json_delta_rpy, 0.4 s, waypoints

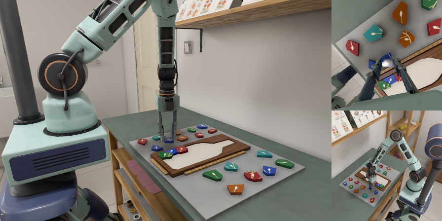R 410 137 61, 0 0 -100, 96 -26 0, 38. Base. Camera -7 -606 419, 46 84 -27, 87 -49 -3

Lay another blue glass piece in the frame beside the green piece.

{"arm": {"position": {"x": -18.9, "y": -36.9, "z": 6.5}, "rotation": {"roll": -0.5, "pitch": -0.1, "yaw": -43.1}, "grip": 0.23}, "base": {"forward": -0.1, "left": -0.1, "turn_left": 0.0}}
